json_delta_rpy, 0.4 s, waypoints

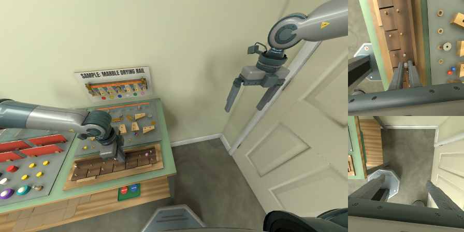R 474 -322 277, 0 0 -100, 0 -100 0, 128. L 406 230 44, 0 0 -100, 99 14 0, 15. Base. Camera 135 -6 598, 70 -5 -72, -7 -100 0

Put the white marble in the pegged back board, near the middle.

{"right": {"position": {"x": 0.1, "y": -0.4, "z": -0.1}}, "left": {"position": {"x": 0.1, "y": 0.0, "z": -8.8}, "grip": 0.09}, "base": {"forward": 0.5, "left": -0.4, "turn_left": 0.0}}
